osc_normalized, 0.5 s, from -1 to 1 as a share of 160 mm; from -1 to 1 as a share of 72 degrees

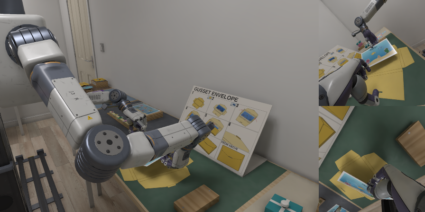R 442 -309 85, -8 94 -35, 3 -34 -94, 0, tips 15 38 124, 21 49 125, 4 51 124, -13 53 121, -28 48 109. L 438 -83 78, 6 -27 -96, -21 94 -28, 37, tips 15 -11 113, 15 -83 114, 6 -44 74, -10 -40 66, -21 -39 60. Base. Camera -2 -882 547, 54 77 -34, 81 -58 -2

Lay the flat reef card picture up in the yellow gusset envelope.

[-0.076, 0.132, -0.105, 0.002, -0.001, -0.212, 1.00, 0.000, 0.000, 0.000, 0.000, 0.000, 0.000, 0.000, 0.000, 0.000, 0.000, 0.000, 0.000, 0.000, 0.000, 0.000, 0.000, 0.000, 0.000, 0.000, 0.000, 0.000, 0.22, 0.000, 0.000, 0.000, 0.000, 0.000, 0.000, 0.000, 0.000, 0.000, 0.000, 0.000, 0.000, 0.000, 0.000, 0.000, 0.000, 0.000, 0.000]
